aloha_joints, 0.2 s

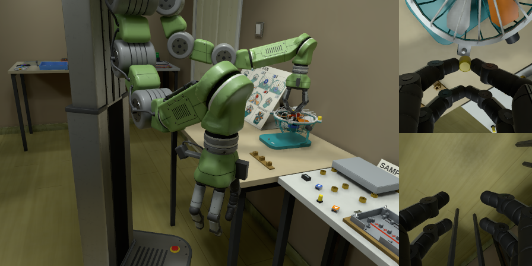R joints 50 -2 43 77 109 161 -12, 352 -519 154, 0 0 -100, 34 94 0, 35, tips 19 -26 146, 18 25 147, -18 25 147, -18 -25 146. L joints 4 19 48 41 131 139 -67, 601 215 181, -2 -7 -100, 98 -19 0, 10, tips 19 12 146, 18 -14 146, -18 -5 145, -18 5 145. Torso joints 763. Base. Camera 373 -1008 516, -11 93 -36, 99 14 5
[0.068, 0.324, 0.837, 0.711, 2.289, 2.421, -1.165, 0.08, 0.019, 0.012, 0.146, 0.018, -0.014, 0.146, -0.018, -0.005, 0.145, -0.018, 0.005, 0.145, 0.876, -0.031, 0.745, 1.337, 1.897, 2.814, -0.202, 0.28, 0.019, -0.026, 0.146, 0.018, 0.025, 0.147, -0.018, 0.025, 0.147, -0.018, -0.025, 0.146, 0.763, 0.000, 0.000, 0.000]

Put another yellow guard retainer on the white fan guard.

[0.069, 0.325, 0.809, 0.719, 2.306, 2.393, -1.148, 0.00, 0.019, -0.002, 0.140, 0.018, 0.007, 0.137, -0.018, 0.011, 0.136, -0.018, -0.011, 0.136, 0.876, -0.032, 0.746, 1.337, 1.896, 2.815, -0.203, 0.28, 0.019, -0.026, 0.146, 0.018, 0.026, 0.147, -0.018, 0.026, 0.147, -0.018, -0.025, 0.146, 0.763, 0.000, 0.000, 0.000]
